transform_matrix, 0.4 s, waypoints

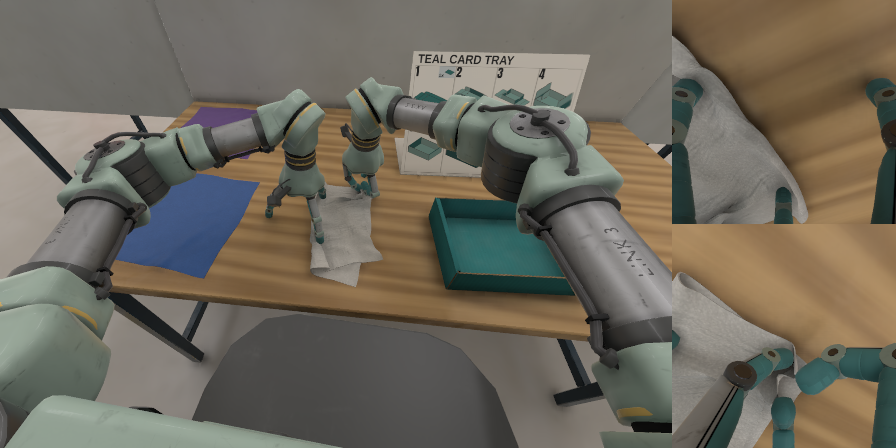R 639 31 817, 17 3 -98, 10 -100 -1, 10, tips 0 1 146, 17 9 108, -17 9 109. L 521 153 816, -1 5 -100, -15 99 5, 142, tips 0 82 146, 71 -41 147, -72 -42 146. Base. Head 9 49. Camera 102 13 1279, 65 10 -75, 15 -99 0
right matrix: 0.980 0.099 0.171 0.639 0.095 -0.995 0.031 0.031 0.173 -0.014 -0.985 0.817; gripper: 0.010; thumb: 0.000 0.001 0.146; index: 0.017 0.009 0.108; middle: -0.017 0.009 0.109
left matrix: -0.989 -0.146 -0.012 0.521 -0.146 0.988 0.047 0.153 0.005 0.048 -0.999 0.816; gripper: 0.142; thumb: 0.000 0.082 0.146; index: 0.071 -0.041 0.147; middle: -0.072 -0.042 0.146
base: 0.000 0.000 0.000
head: 0.149 0.849

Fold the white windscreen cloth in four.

right matrix: 0.983 0.091 0.160 0.641 0.092 -0.996 -0.001 0.014 0.159 0.015 -0.987 0.816; gripper: 0.011; thumb: 0.000 0.001 0.145; index: 0.017 0.010 0.108
left matrix: -0.988 -0.150 -0.029 0.520 -0.151 0.986 0.068 0.154 0.018 0.072 -0.997 0.808; gripper: 0.134; index: 0.065 -0.040 0.149; middle: -0.062 -0.035 0.150
head: 0.152 0.850
